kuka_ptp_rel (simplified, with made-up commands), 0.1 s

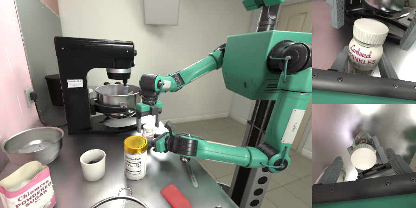R joints 60 -5 -64 69 -129 102 121, 608 115 110, 0 0 -100, -86 -51 0, 91. L joints 1 4 -3 100 -115 46 -62, 612 111 51, 70 -68 -21, -69 -72 0, 56. Torso joints 821. Camera 673 760 454, -14 -93 -33, -99 12 5

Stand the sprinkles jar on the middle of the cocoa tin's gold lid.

R: GRIP(93.1)
L: GRIP(46.2)
